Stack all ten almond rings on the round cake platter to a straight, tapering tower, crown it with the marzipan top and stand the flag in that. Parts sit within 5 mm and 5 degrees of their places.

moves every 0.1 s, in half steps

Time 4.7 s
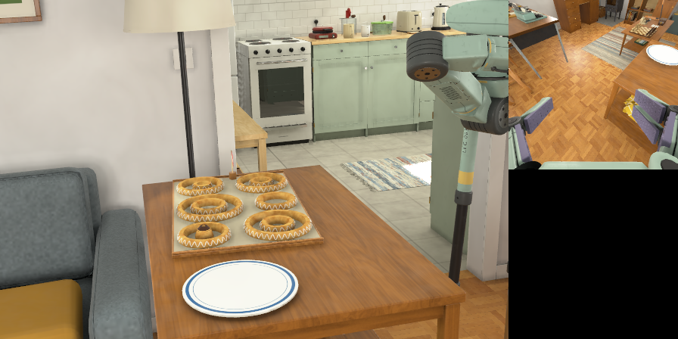C517 R655588554454561435420502560120e594545603

hold
B505499500
B518497500
B532495500
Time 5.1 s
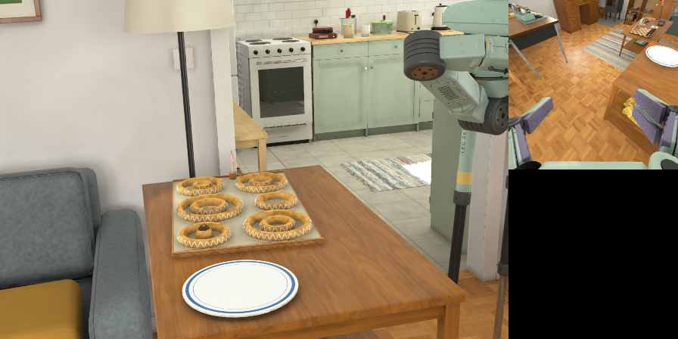C517 R652588553453560435420502560120e592545602

B540495500
B537495499
B523497499
hold
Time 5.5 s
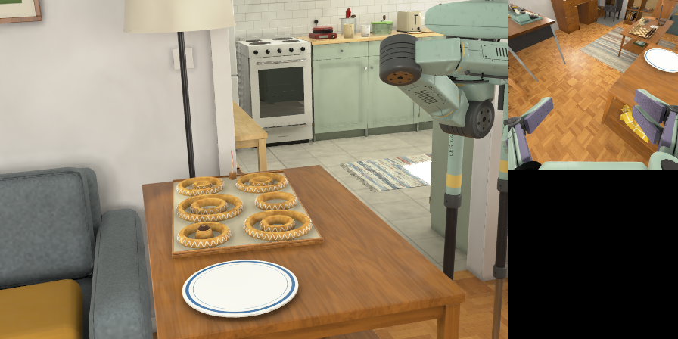C517 R638588547454561436420502560120e578545597

hold
hold
hold
hold
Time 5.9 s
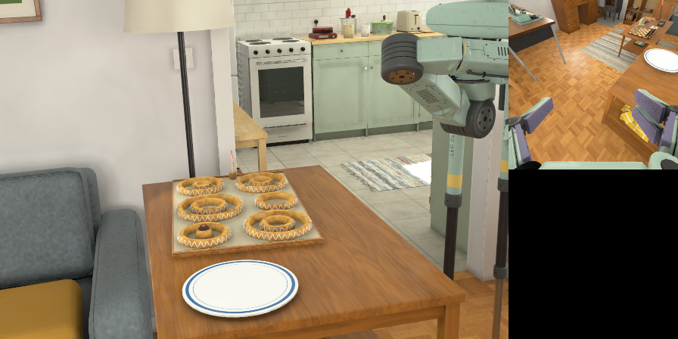C517 R639588548454561435420502560120e578545597

hold
hold
R485488516500502500460
R469474535503502500460
R450460554504504499460
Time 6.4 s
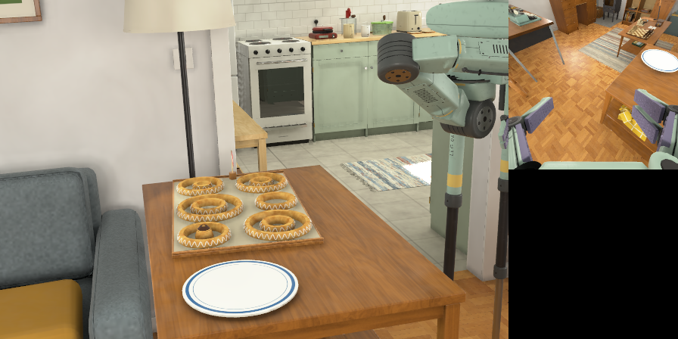C517 R636585551453561436420502560117e575545600

R437454563506506501460e449504569
R427454570506506501460e445500594
R424460570506508501460e447498608
R418462571506508501460e448506619
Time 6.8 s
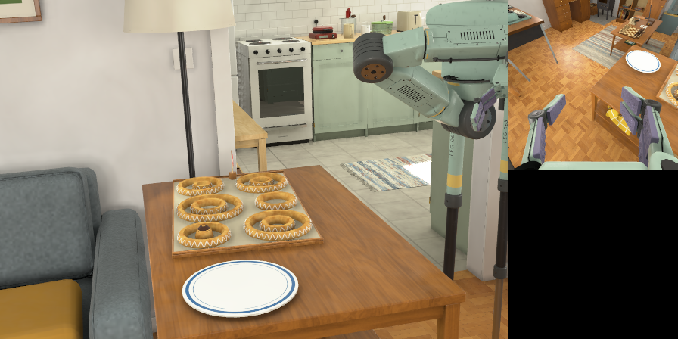C517 R621576566451563440423500563085e563546619

R417466570508508501460e455514622
R413470571508510501460e464516637
R412476569508510501467e477516655
R411484565508510501500e493520664
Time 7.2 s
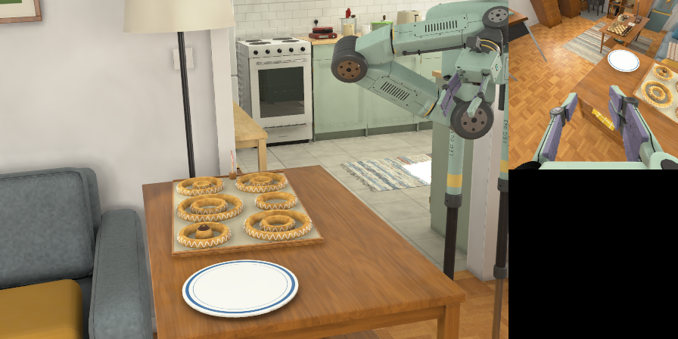C517 R606570579448566445426497567053e555550648

R408488564508510501500e508526667
R405492564508510501500e524530663
R404496562510510500500e539532657
R405502559510510500500e554530646
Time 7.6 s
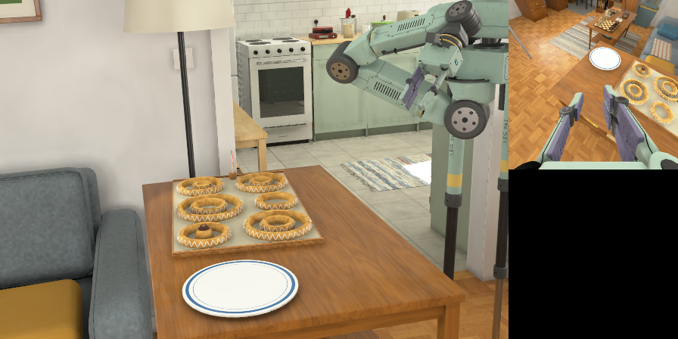C517 R583568594444569454431492572033e559556683

R404508555508510501500e565524631
R401514554508510501500e561528609
R403520550508510501500e551530581
R402526546508510501500e545526562
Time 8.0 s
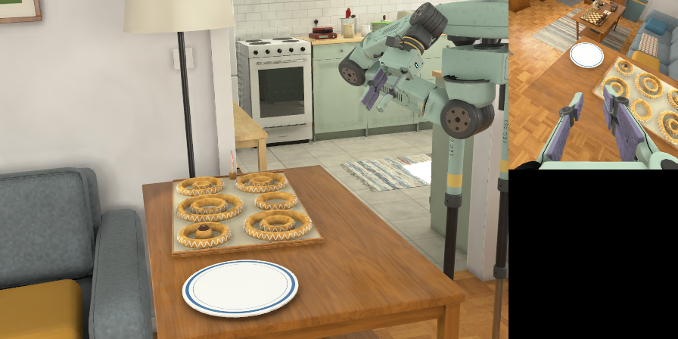C517 R562571606441572463436487576033e572563707

R403532543508510501500
R402538542508510501500
R403544536508510501500
R403548530508510501500
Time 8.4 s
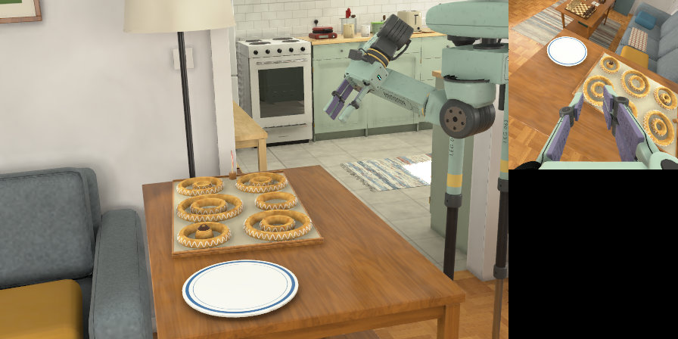C517 R541578614439574472442482579033e576571714

R405552529508510501500
R407556525507510503500
R408558522507510503500
R411562520508508501500
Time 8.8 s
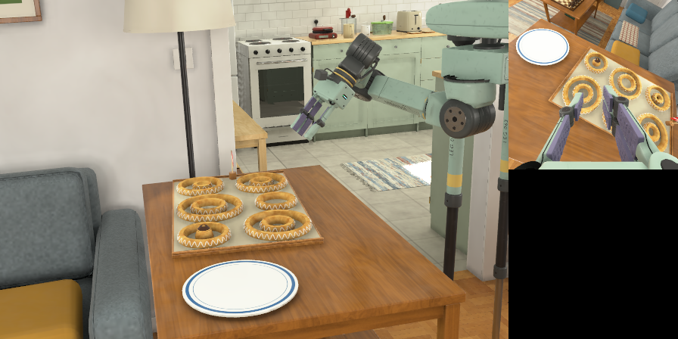C517 R521590621437575480447477582033e575577715

R413566516508508501500
R412570512508508501500
R414572508507508503500
R416574507507508503500
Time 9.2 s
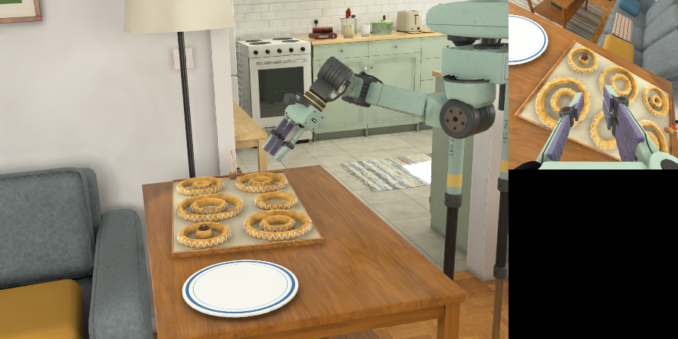C517 R502605624435575488452472583033e572583713

R419576504507508503500
R422578502506508501500
R424578501506506501500
R432574498504504502500
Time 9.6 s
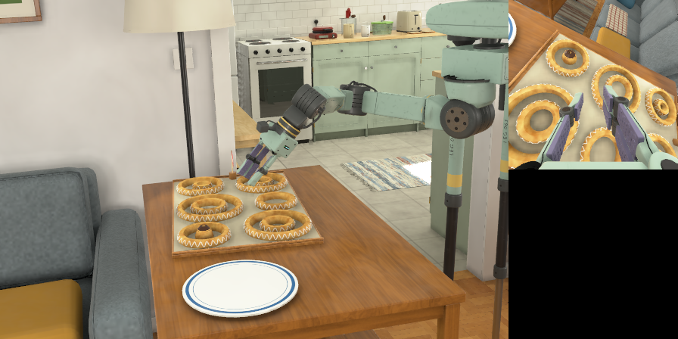C517 R485621626435576495457468584033e566589708

R442562495504504502500
R458548493
R471534494501502502500
R484522495
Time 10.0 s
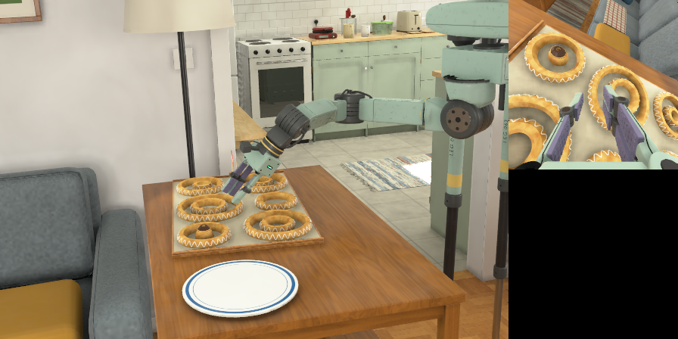C517 R475632626435576498459466585033e563594703

R489514495
R492508496
R495504496
R499502498
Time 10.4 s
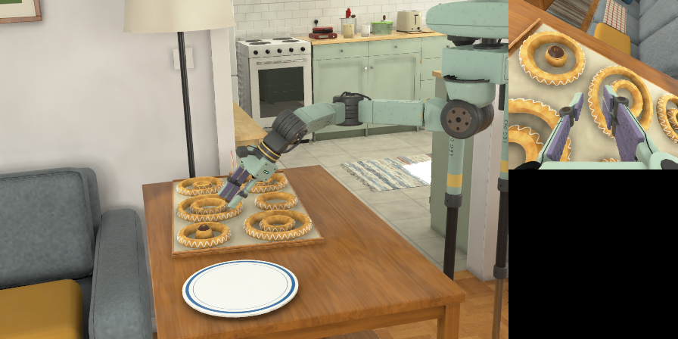C517 R473634626434575498459466585033e562595702

hold
R500500500
hold
R497502500
R490516503
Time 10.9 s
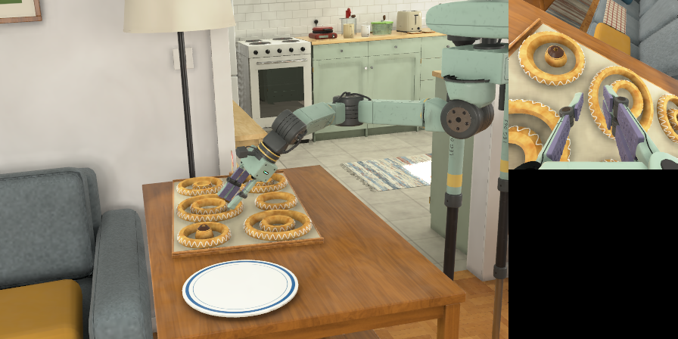C517 R472635626434575498459466585033e562595702

R481530504
R472538503
R470536500501500502500
R474530499
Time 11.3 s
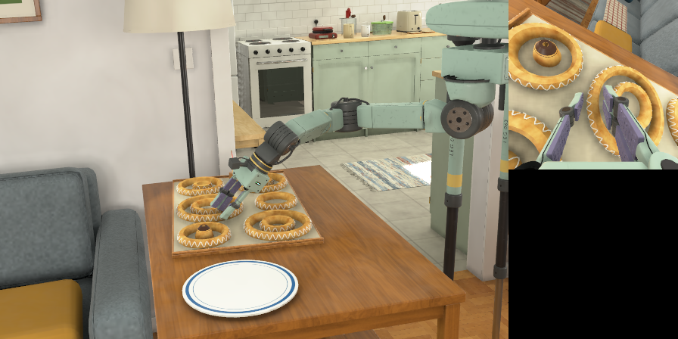C517 R467643626434575499459466584033e561599700

R483520500500500500492
R491512501
R496508501
R498508501
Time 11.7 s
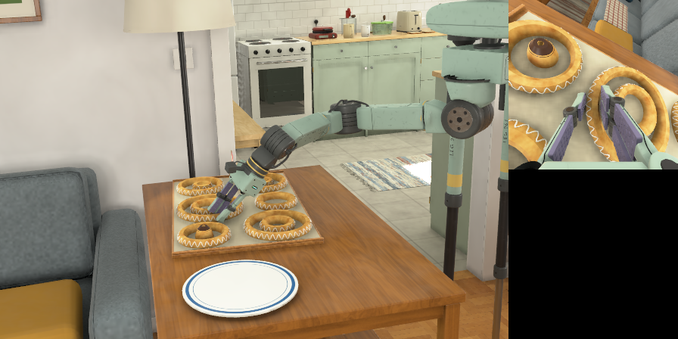C517 R465644626434575498459466585025e560600699

hold
R498506501500500500488
hold
hold
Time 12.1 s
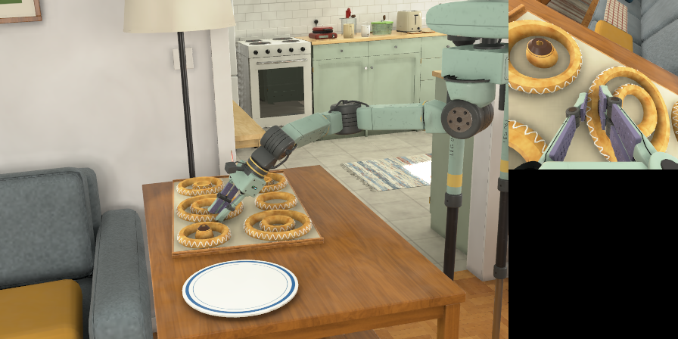C517 R465645626434575498459466585019e560600699

hold
hold
R501504502502500499494
R501494502
R500474500
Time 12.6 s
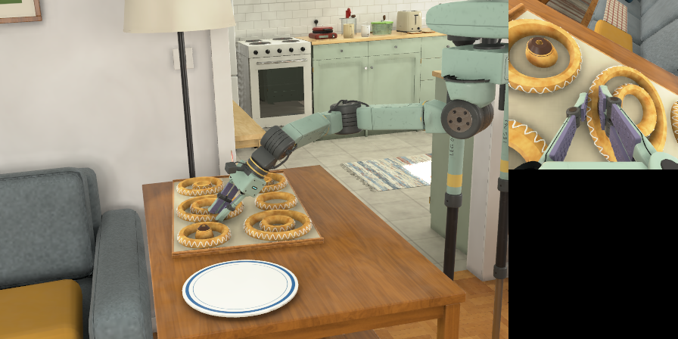C517 R465645626434575499459466584018e560600699

R501444494
R505418489501496502500
R510410470501492502500
R519424442500490500500
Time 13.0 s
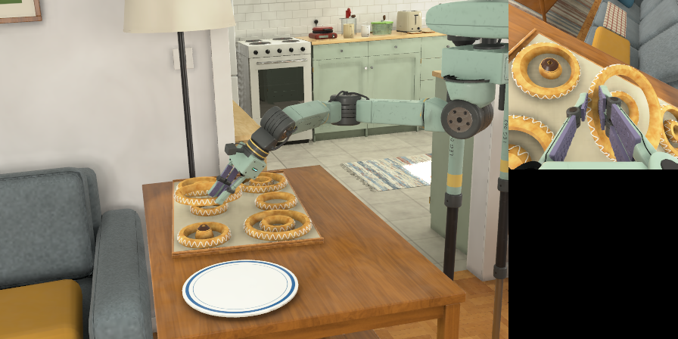C517 R466630623434575496457466583018e559592698

R527446418500488500500
R531462406501486502500
R531472403501484502500
R533482399501482502500
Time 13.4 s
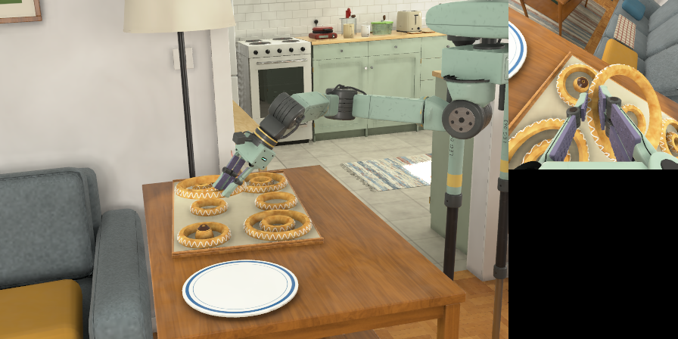C517 R472620604435575490449466579017e554587689

R534490397500482500500
R534494397500482500500
R534498401501482502500
R535500398501480502500
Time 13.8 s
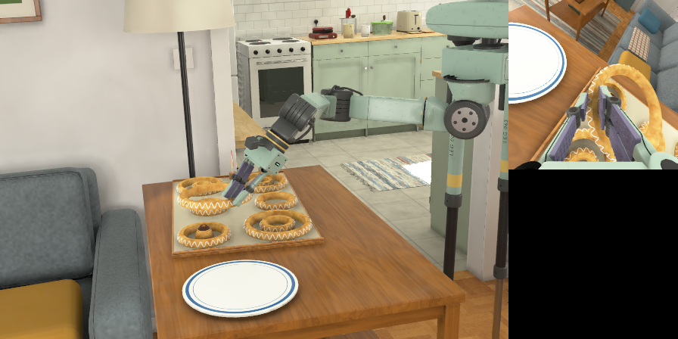C517 R478619585437575482440466572017e549586677

R533504399500482500500
R534508397500480500500
R535510398501480502500
R534512401498482501500
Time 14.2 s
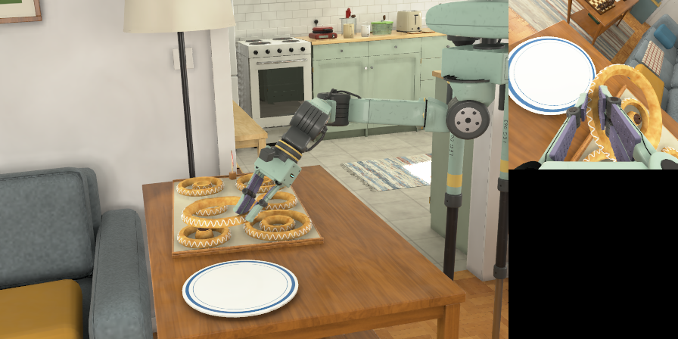C517 R487621560440576473429466561017e546586663

R536516400498482501500
R535520398501482502500
R533524402501484502500
R533530402498486501500
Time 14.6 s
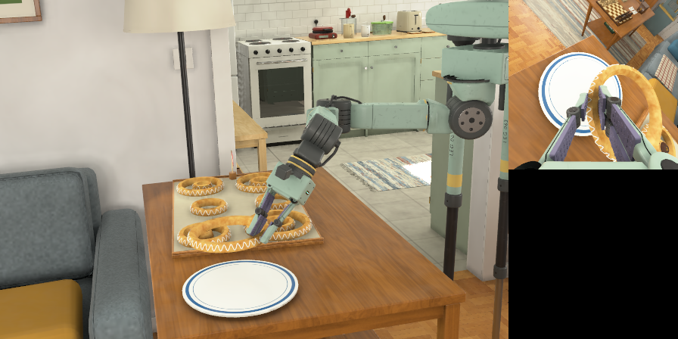C517 R494625538444576466422466552017e545588648

R531534413498488501500
R524536431500490500500
R516534451501492502500
R510530470500494503500
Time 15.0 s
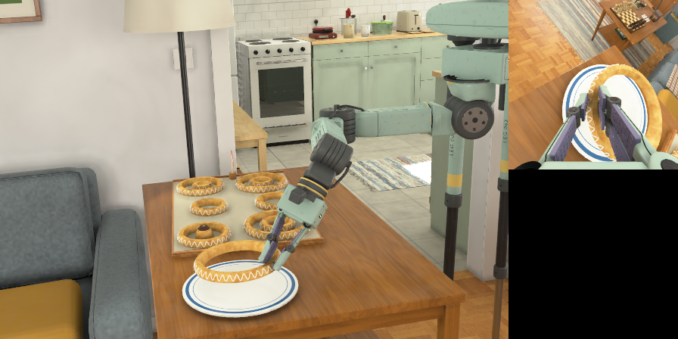C517 R499632524447576462418466546017e546592635

R505522486
R502516496
R500510500
R500508500
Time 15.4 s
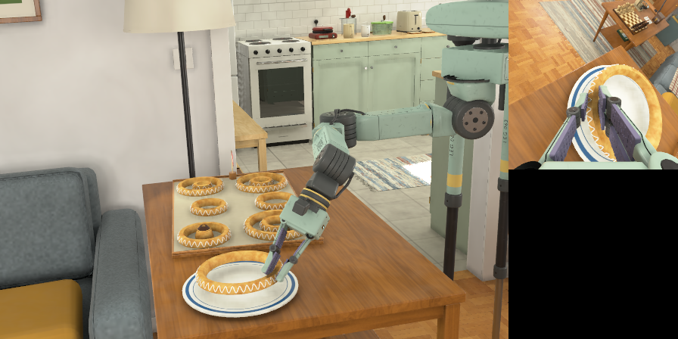C517 R500637521447575460417466545017e546594634

hold
hold
hold
R501514502503500500500
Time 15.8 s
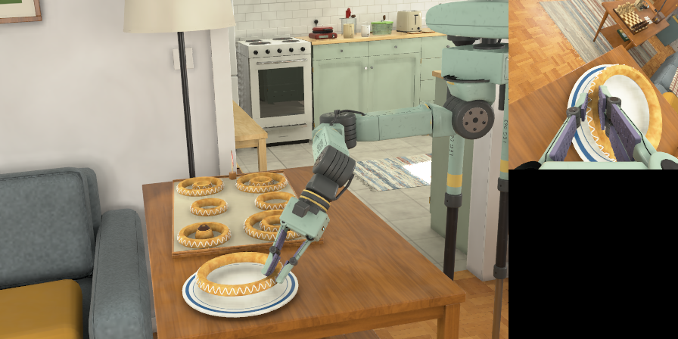C517 R500638521447575460417466545017e546594634

R504526502506500501500
R504526502507500503500
R504518502
R502512503503500500500
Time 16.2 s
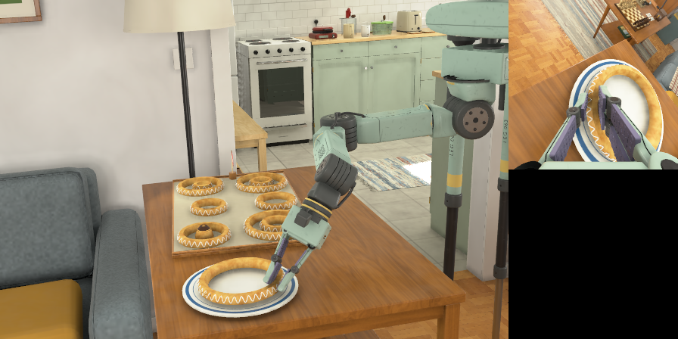C517 R501643521447576463418464543017e546596633

R501508502
hold
R500502500500500500510
R500502500500500500508
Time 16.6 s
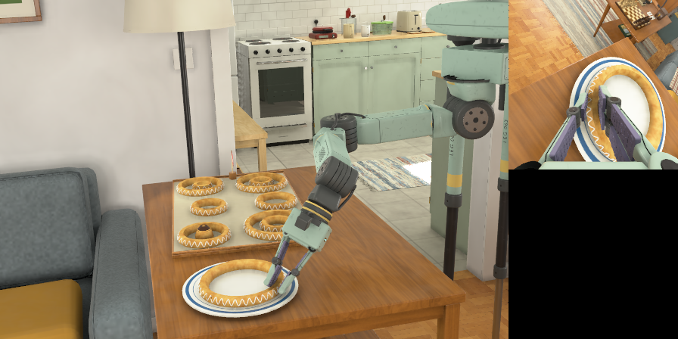C517 R501644521447577464417463543018e546596633

hold
hold
R503498500500500500505
R511480502
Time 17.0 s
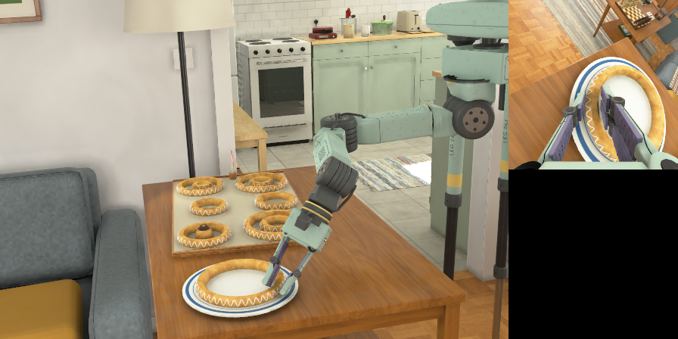C517 R501644521447576464418463543027e546596633

R521458509
R533446535500502500500
R540452562500506500500
R541464584500510500500
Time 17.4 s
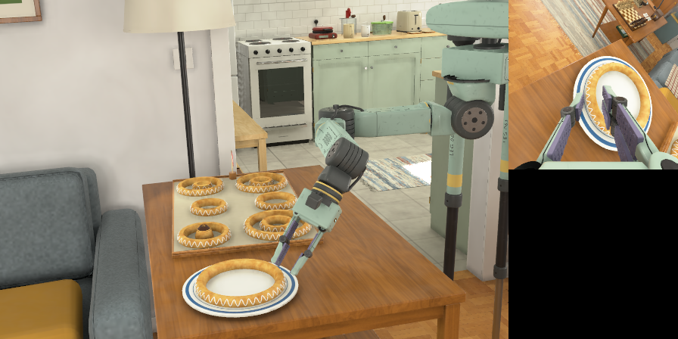C517 R507634529446576464419463545031e545591641

R542472595500510497503
R540480602500512497500
R537484606500514497500
R535490606499514498500
